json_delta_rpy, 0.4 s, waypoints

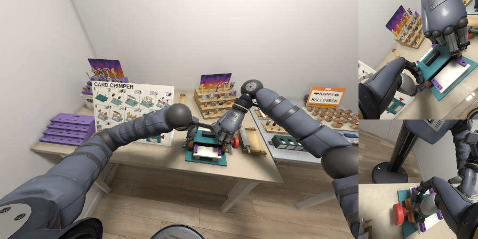R 493 -96 112, 0 0 -100, -85 53 0, 21, tips 17 28 124, 24 65 125, 6 65 124, -10 41 57, -22 41 52. L 476 53 113, 0 -1 -100, -99 14 0, 23, tips 13 -27 125, 24 -65 125, 6 -64 125, -9 -41 57, -21 -41 52. Base. Camera 132 21 521, 72 18 -67, 25 -97 0

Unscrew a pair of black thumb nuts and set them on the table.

{"right": {"position": {"x": -0.1, "y": -0.1, "z": -0.6}, "rotation": {"roll": -0.4, "pitch": -0.3, "yaw": -41.4}, "grip": 0.29, "thumb": {"thumb_x": -1.7, "thumb_y": -3.8, "thumb_z": 0.0}, "index": {"index_x": 0.0, "index_y": 3.0, "index_z": 0.1}, "middle": {"middle_x": 0.0, "middle_y": 4.5, "middle_z": 0.1}, "ring": {"ring_x": 0.0, "ring_y": 0.0, "ring_z": 2.0}, "little": {"little_x": 1.0, "little_y": -2.0, "little_z": 2.0}}, "left": {"position": {"x": 0.2, "y": -0.6, "z": -0.9}, "rotation": {"roll": 0.8, "pitch": 0.2, "yaw": -41.7}, "grip": 0.33, "thumb": {"thumb_x": 2.0, "thumb_y": 4.0, "thumb_z": -1.0}, "index": {"index_x": 0.0, "index_y": -5.0, "index_z": 0.0}, "middle": {"middle_x": 0.0, "middle_y": -6.1, "middle_z": -0.2}, "ring": {"ring_x": -1.0, "ring_y": 1.1, "ring_z": 4.5}, "little": {"little_x": 0.0, "little_y": 1.0, "little_z": 3.0}}, "base": {"forward": -0.1, "left": 0.0, "turn_left": 0.0}}
